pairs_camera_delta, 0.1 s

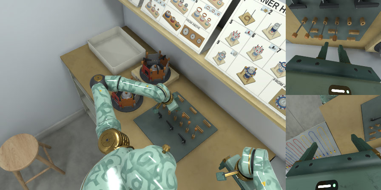R 325 316 812, 1 59 81, -45 -72 53, 110. L 186 60 1211, 52 33 79, -37 -74 56, 33. Base. Camera 1169, -1 -59 -81

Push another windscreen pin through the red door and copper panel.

R: position x=+0 y=+0 z=+0 | L: position x=+0 y=+1 z=+0 rotation rx=+0.1 ry=+0.2 rz=+0.0 | base forward=+0 left=+0 turn_left=+0.0
